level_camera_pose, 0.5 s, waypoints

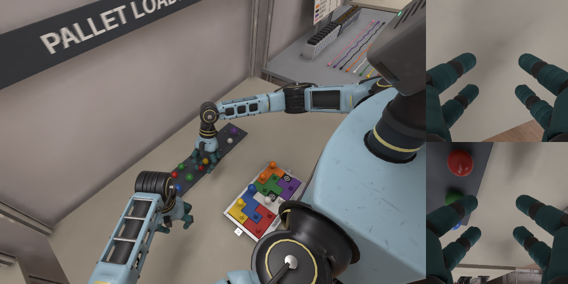R -89 709 480, -15 90 -40, 92 -2 -39, 36, tips 19 -26 131, 19 26 131, -19 25 131, -19 -26 131. L -165 642 238, 0 100 0, 98 0 20, 40, tips 18 28 131, 19 -28 131, -19 -28 131, -19 28 131. Base. Camera 1651, -6 76 65, 100 8 0
R478677370485590460592498461036t500500500i500500500m500500500r500500500 L459661310500600500598500520040t500500500i500500500m500500500r500500500 B500500500

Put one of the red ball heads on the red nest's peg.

R471680379480591463588500452036t500501500 Lr500501500
